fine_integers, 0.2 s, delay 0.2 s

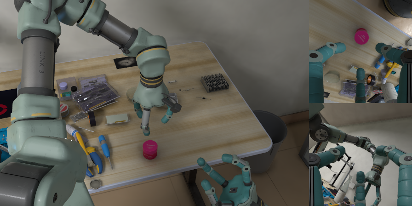R 395 152 980, -53 41 74, 73 66 16, 64, tips 0 -40 147, 35 20 147, -35 20 147. L 374 417 894, 0 0 -100, -67 -75 0, 63, tips 0 40 147, 34 -20 147, -34 -20 147. Camera 42 -233 1661, 34 64 -69, 89 -45 2
39490,15195,98047,-1596,-7480,-8508,6404,0,-4010,14669,3461,2006,14653,-3456,2005,14653,37406,41738,89406,29330,-11210,-31,6313,0,3983,14651,3422,-1961,14690,-3420,-1961,14690

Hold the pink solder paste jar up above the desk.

41516,15151,98144,-1268,-1807,-8474,6523,0,-4001,14678,3541,2056,14662,-3539,2055,14662,37315,41397,87824,28478,-13331,110,6391,0,4034,14682,3495,-1989,14698,-3493,-1990,14699
